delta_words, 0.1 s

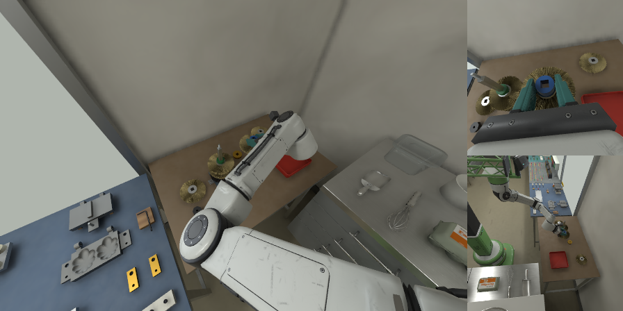R 83 447 461, -48 57 67, 81 1 58, 39. Base. Head -31 50. Camera 648, 0 77 64, 100 0 0

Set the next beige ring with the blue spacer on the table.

R right 3 down 53 away 1 tipaway 0 close 6
